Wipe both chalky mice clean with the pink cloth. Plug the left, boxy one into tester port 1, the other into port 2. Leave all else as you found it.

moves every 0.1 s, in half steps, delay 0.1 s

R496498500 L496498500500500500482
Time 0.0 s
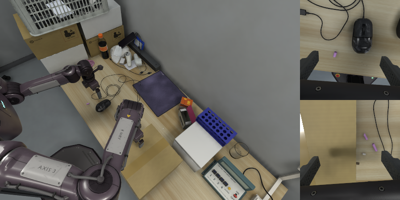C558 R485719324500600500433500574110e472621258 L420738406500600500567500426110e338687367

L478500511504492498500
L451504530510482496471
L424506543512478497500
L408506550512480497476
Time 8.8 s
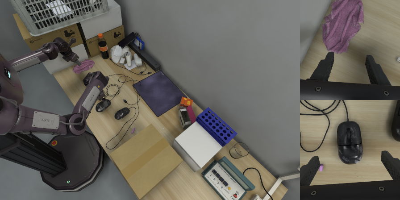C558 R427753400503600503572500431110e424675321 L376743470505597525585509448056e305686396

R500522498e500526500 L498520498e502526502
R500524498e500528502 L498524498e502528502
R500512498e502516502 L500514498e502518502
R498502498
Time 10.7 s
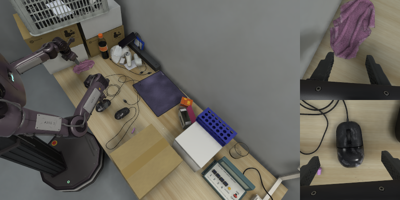C558 R427757400503600503572500431110e424680321 L371747476505597525586509449056e308691394

L509522520
L516548543500498500500
L520558551500496500500
L518556549502496500500
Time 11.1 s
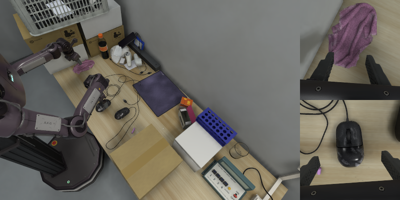C558 R427757400503600503572500431110e424680321 L374756484504597525586509450056e315693400

L513550535502496500500
L505544518
L502538506
L502534500
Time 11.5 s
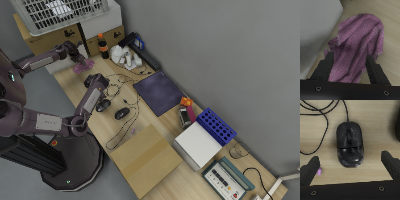C558 R427757400503600503572500431110e424680321 L376766490504597525587509452056e320693406

L500534498
L500532498
L500518498
hold
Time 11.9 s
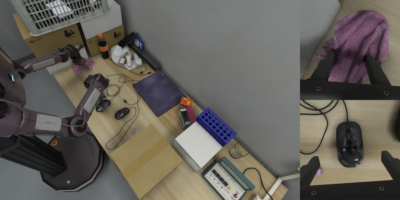C558 R427757400503600503572500431110e424680321 L376773490504597525587509452056e321693407

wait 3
L498498498500500500490
L498498498500500500490
L498498498500500500490
hold
L500498498
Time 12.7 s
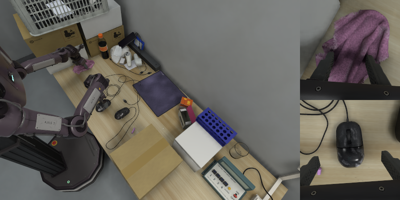C558 R427757400503600503572500431110e424680321 L376773490504597525587509452054e321693407

L500498498500500500490
L500498498500500500490
L500498498500500500490
hold
